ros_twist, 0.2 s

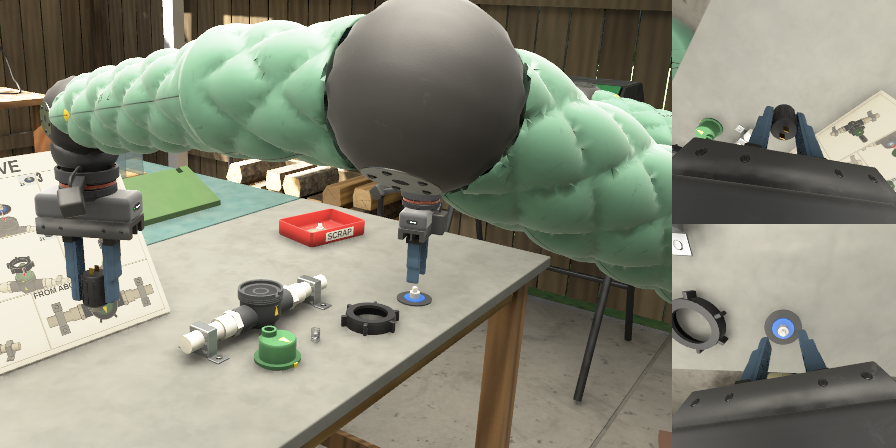R 650 38 53, 0 0 -100, 30 -95 0, 38. L 749 615 167, 0 0 -100, 85 52 0, 30. Camera 37 1082 511, 58 -76 -30, -79 -61 3

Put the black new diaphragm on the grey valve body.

right_twist: {linear: {x: 0.000, y: 0.001, z: -0.014}, angular: {x: 0.00, y: 0.00, z: 0.00}}
right_gripper: {position: 0.038}
left_twist: {linear: {x: 0.000, y: 0.000, z: 0.000}, angular: {x: 0.00, y: 0.00, z: 0.00}}
left_gripper: {position: 0.016}
